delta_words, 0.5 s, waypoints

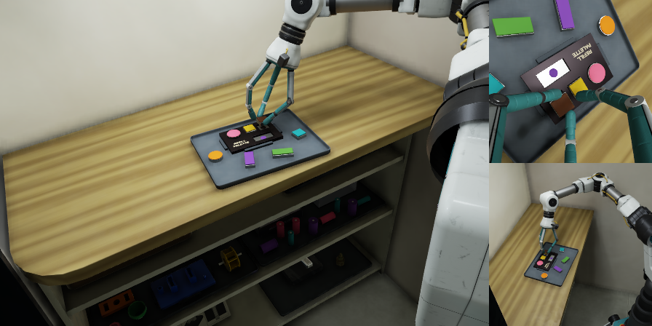R -6 533 882, -41 90 -17, -73 -22 64, 25, tips 0 -21 199, 13 8 198, -18 10 199. Base. Camera 577, -5 61 79, 100 8 0

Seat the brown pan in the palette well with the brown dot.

R down 12 away 1 ccw 1 close 15t500503499i500500501m503496499 B500500500
